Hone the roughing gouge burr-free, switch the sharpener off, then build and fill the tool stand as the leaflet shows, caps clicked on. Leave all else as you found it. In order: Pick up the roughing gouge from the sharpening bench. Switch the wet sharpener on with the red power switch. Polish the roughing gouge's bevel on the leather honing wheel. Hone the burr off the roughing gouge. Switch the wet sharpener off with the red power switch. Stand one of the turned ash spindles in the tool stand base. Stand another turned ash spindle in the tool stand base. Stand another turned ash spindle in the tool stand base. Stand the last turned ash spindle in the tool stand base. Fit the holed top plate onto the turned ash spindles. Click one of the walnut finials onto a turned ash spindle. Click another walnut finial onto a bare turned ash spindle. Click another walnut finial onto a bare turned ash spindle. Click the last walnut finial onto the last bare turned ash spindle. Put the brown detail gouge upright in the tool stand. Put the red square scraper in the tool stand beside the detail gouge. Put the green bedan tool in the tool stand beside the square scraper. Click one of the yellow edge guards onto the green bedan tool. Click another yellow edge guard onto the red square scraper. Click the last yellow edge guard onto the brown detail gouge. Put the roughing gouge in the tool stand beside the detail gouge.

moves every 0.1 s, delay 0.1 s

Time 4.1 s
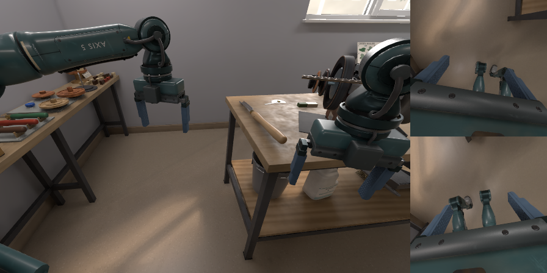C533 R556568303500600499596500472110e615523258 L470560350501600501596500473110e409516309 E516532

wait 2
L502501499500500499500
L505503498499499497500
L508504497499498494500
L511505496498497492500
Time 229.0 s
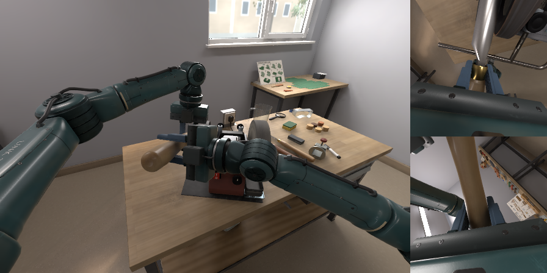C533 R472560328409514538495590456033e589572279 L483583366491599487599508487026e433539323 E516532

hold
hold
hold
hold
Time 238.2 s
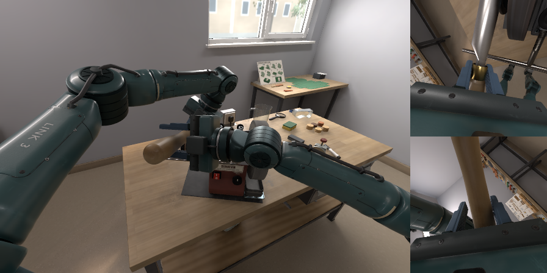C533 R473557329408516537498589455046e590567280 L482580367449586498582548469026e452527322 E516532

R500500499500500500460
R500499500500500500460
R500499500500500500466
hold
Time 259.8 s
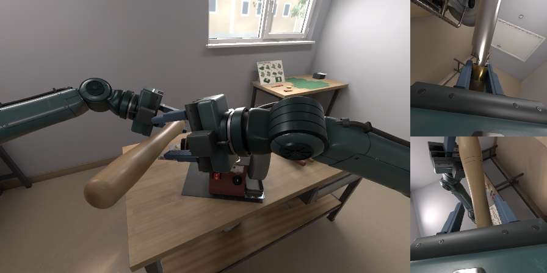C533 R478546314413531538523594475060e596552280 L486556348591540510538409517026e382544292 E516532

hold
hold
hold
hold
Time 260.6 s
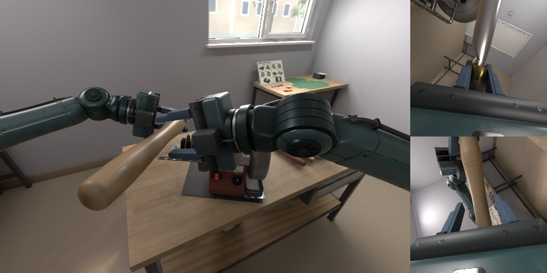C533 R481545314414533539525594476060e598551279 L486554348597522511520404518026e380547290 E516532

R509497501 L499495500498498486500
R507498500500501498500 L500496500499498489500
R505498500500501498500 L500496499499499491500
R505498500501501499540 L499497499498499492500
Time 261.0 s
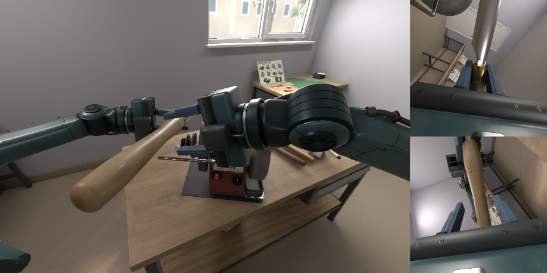C533 R484544315416536541528593477060e600549278 L486553348599505513502402521026e380554287 E516532

R512499501501501499540 L500495498499500490500
R521501502501502499540 L501493496499501487500
R532503505501503500535e523503480 L500493495498502488500
R540505507501505502500e530508472 L500492493498503490500
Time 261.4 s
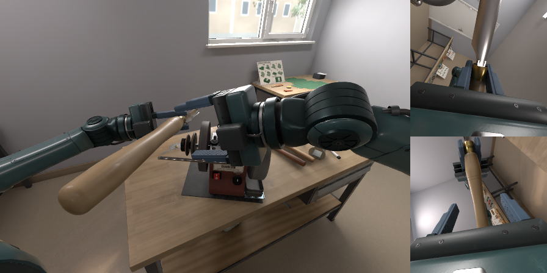C533 R494545316418536544528593477093e607549272 L486552346599489512486404523026e382568285 E516532

R547507508501506503500e532510465 L501491491498505492500
R551509508501506504500e532511459 L502492490498506493500
R552509508501506504500 L502492491498506493500
R553510509501507504500 L503494491498506493500e511521501
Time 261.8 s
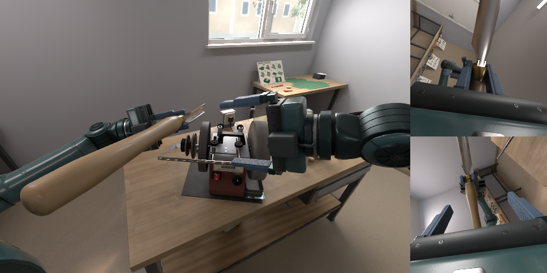C533 R516549320420531552521595476110e621554254 L487549342597478504478407528026e385576285 E516532

R552509509501507503500 L503493491498506494500e513522501
R553509509501507503500 L502493491497507494500e514521501
R546509513501507504500 L503492491497507495500e514518502
R535509519501507503500 L504493489498508496500e514516504
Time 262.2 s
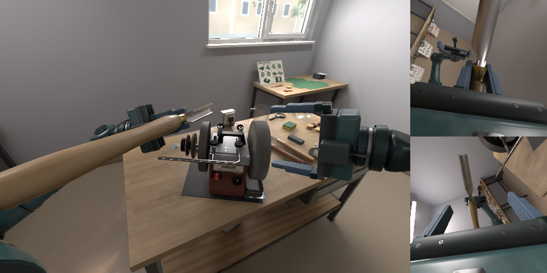C533 R538552324425525561513596476110e628557237 L488546338595470495473410534026e391585286 E516532

R520508529500510502500 L505492487499510496500e516514506
R505507539500514501500 L507492486499513497500e518512509
R493508546500516500500 L508492484500514499500e519509512
R487507550500517500500 L509492484500515500500e521508514
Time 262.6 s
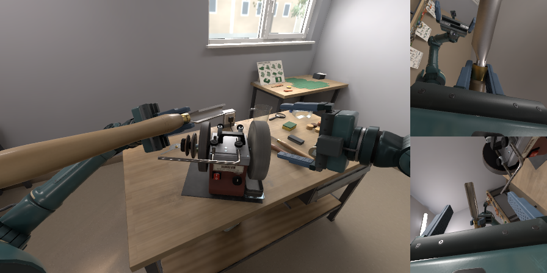C533 R542556340437524574507596474110e625559245 L491543332591466478477411540026e399591290 E516532

R484506552500517500500 L509492485500515500500e524508515
R483506552500517500500 L509494487501513500500e525508513
R482508551500513501500 L508495490501510500500e521507510
R480508548501508501500 L506496493500506499500e516505507
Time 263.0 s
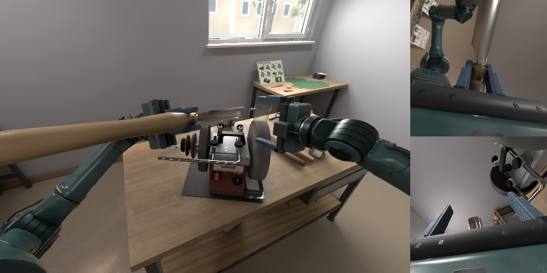C533 R535560363455524586501596473110e610567265 L495541327585467459486411544026e409594295 E516532

R484506533 L503497496500503499500e509503504
R493502513 L501498499500501500500e503501502
hold
R499498499
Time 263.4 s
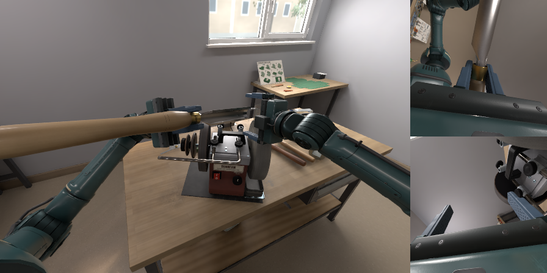C533 R531562372458524588500597474110e603568271 L495540326584466457487411544026e411595296 E516532

hold
hold
hold
R500498500 L500499500
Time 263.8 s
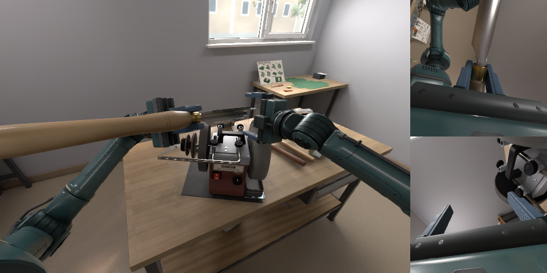C533 R531561372458524588500597474110e603568271 L496540326584466457487411544026e411595296 E516532

L499500500499501500500
hold
L501499500500500500500
L501498499
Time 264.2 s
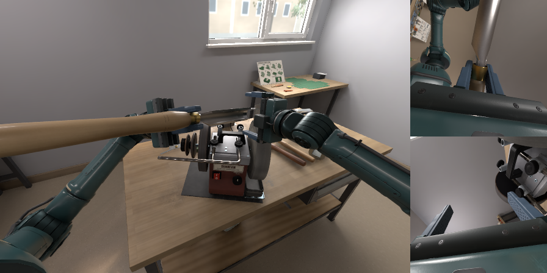C533 R531561372458523588500597474110e603568271 L495540326584466457487411544026e411595296 E516532

hold
hold
L500499500
hold
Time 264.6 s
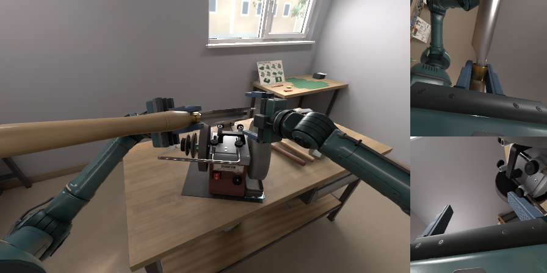C533 R531561372458523588500597474110e603568271 L495540326584466457487411544026e411594296 E516532

hold
hold
hold
hold
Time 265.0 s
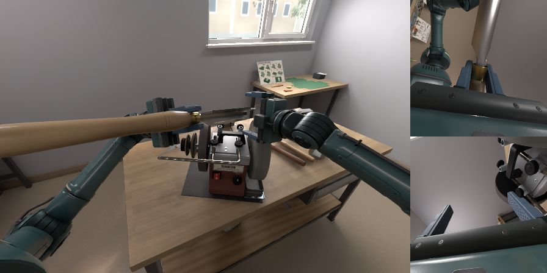C533 R531561372458523588500597474110e603568271 L495540326584466457487411544026e411594296 E516532

hold
hold
hold
hold
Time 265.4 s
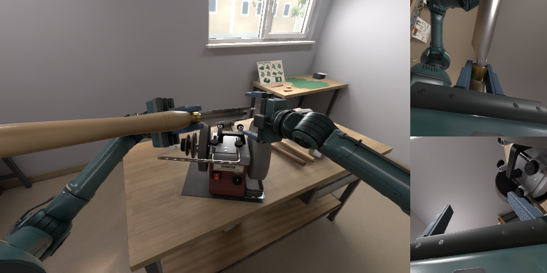C533 R531561372458523588500597474110e603568271 L495540326584466457487411544026e411594296 E516532

hold
hold
hold
hold
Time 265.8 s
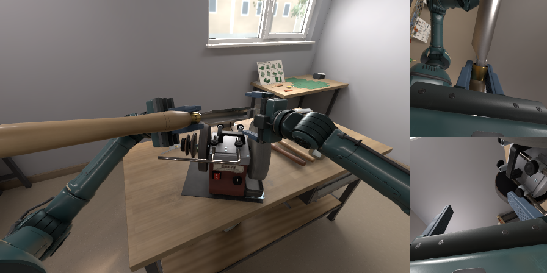C533 R531561372458523588500597474110e603568271 L495540326584466457487411544026e411594296 E516532

hold
hold
hold
hold
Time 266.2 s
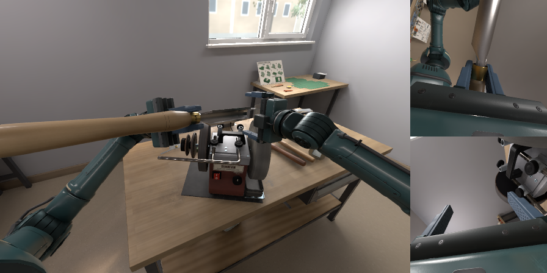C533 R531561372458523588500597474110e603568271 L495540326584466457487411544026e411594296 E516532

hold
hold
hold
hold
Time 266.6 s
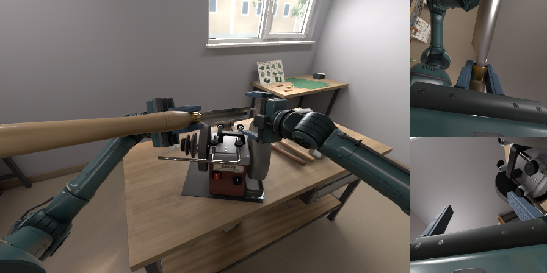C533 R531561372458523588500597474110e603568271 L495540326584466457487411544026e411594296 E516532

hold
hold
hold
hold
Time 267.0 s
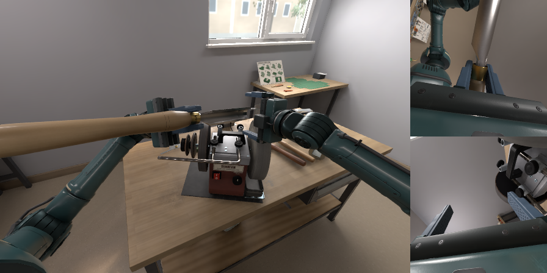C533 R531561372458523588500597474110e603568271 L495540326584466457487411544026e411594296 E516532

hold
hold
hold
hold
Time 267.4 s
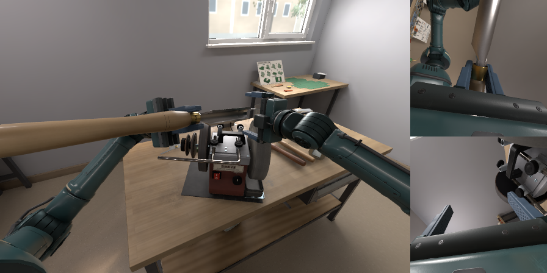C533 R531561372458523588500597474110e603568271 L495540326584466457487411544026e411594296 E516532

hold
hold
hold
hold
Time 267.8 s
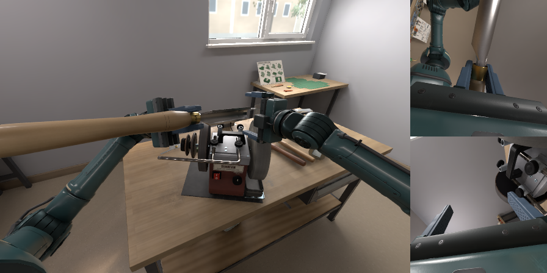C533 R531561372458523588500597474110e603568271 L495540326584466457487411544026e411594296 E516532

hold
hold
hold
hold
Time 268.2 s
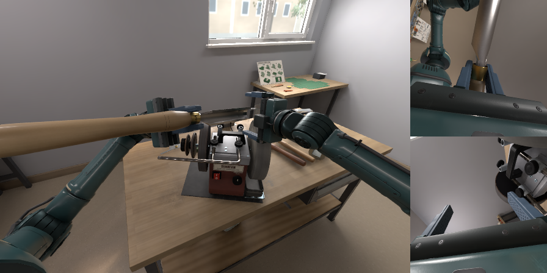C533 R531561372458523588500597474110e603568271 L495540326584466457487411544026e411594296 E516532

hold
hold
hold
hold
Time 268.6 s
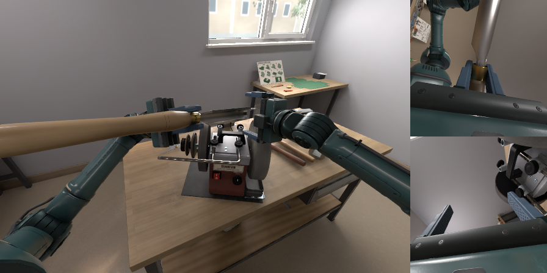C533 R531561372458523588500597474110e603568271 L495540326584466457487411544026e411594296 E516532

hold
hold
hold
hold
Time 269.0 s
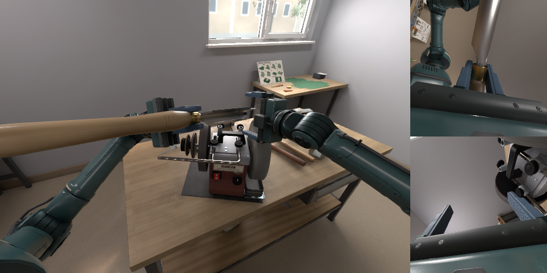C533 R531561372458523588500597474110e603568271 L495540326584466457487411544026e411594296 E516532

hold
hold
hold
hold
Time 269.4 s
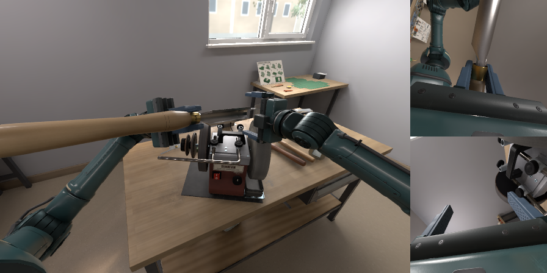C533 R531561372458523588500597474110e603568271 L495540326584466457487411544026e411594296 E516532

hold
hold
hold
hold
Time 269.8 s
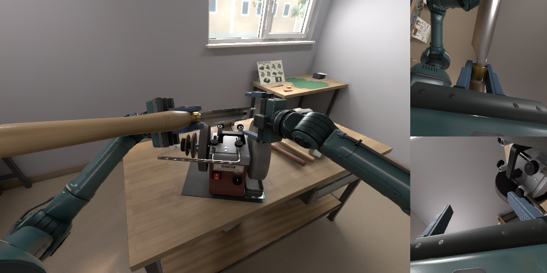C533 R531561372458523588500597474110e603568271 L495540326584466457487411544026e411594296 E516532

hold
hold
hold
hold
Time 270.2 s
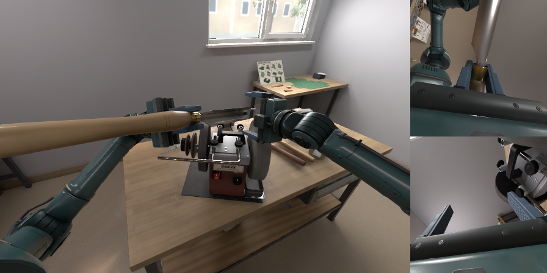C533 R531561372458523588500597474110e603568271 L495540326584466457487411544026e411594296 E516532

hold
hold
hold
hold
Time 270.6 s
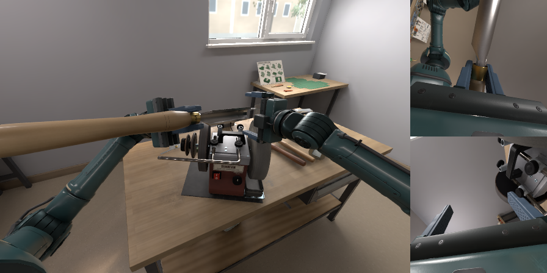C533 R531561372458523588500597474110e603568271 L495540326584466457487411544026e411594296 E516532

hold
hold
hold
hold
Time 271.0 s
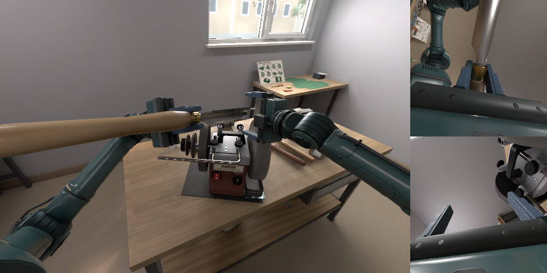C533 R531561372458523588500597474110e603568271 L495540326584466457487411544026e411594296 E516532

hold
hold
hold
hold
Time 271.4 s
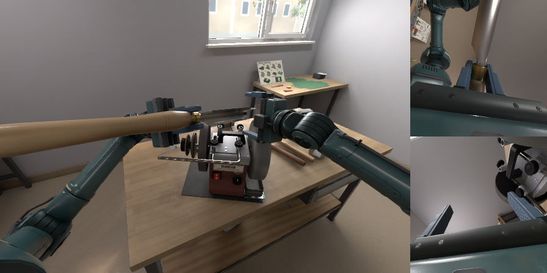C533 R531561372458523588500597474110e603568271 L495540326584466457487411544026e411594296 E516532

hold
hold
hold
hold
